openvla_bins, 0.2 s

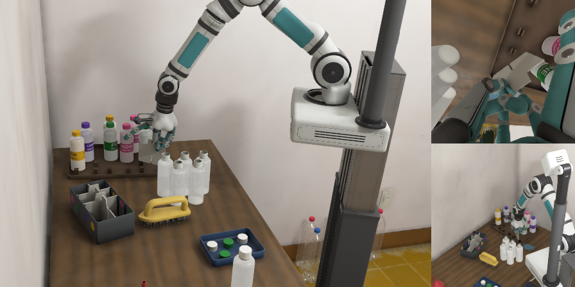R -205 15 1742, -19 87 46, 37 -36 85, 2, tips 0 -2 145, 112 -36 129, 6 11 145, -6 11 145, 20 7 93. Base. Camera 854, 6 -91 -41

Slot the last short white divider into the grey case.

128 119 124 128 128 128 0 128 128 128 128 128 128 128 128 128 128 128 128 128 128 128 128 128 128
